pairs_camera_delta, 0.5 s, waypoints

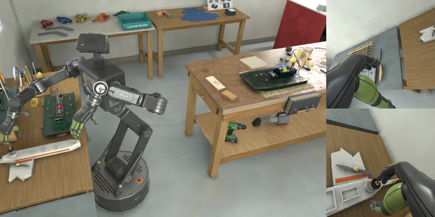R -867 183 1517, -1 79 61, -46 54 -71, 48, tips 15 15 124, 24 78 125, 7 78 125, -10 40 66, -21 39 59. L -370 92 1235, -1 78 62, 74 -41 53, 96, tips 15 12 123, 21 -106 124, 4 -106 125, -13 -107 122, -28 -104 102. Base. Camera 1231, 1 -78 -62

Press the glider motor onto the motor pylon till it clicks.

R: position x=-23 y=+33 z=-13 rotation rx=+0.0 ry=+11.9 rz=+9.5 grip=+1 thumb thumb_x=+0 thumb_y=+0 thumb_z=+0 middle middle_x=+0 middle_y=+0 middle_z=+0 ring ring_x=+0 ring_y=+0 ring_z=-1 little little_x=+0 little_y=+0 little_z=+0 | L: position x=+0 y=+0 z=+0 | base forward=+0 left=+0 turn_left=+0.0
